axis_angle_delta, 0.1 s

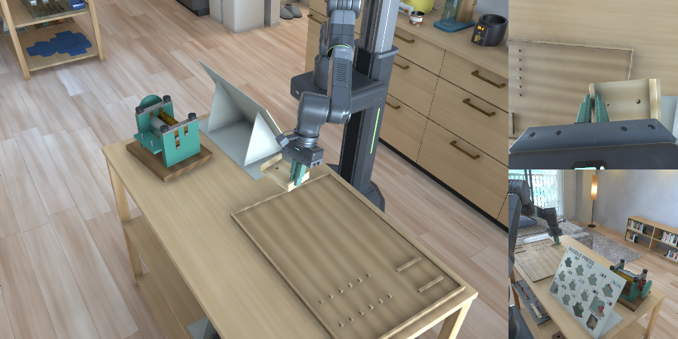R 574 477 173, 20 4 -98, 18 -98 -1, 7. Base. Camera 1237 1327 1073, -41 -66 -63, -85 53 0

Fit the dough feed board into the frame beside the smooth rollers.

position: 3.5 -5.1 1.6; rotation: -0.93 -0.16 -0.34 0.3; gripper: 0.0
base: 0.0 0.0 0.0
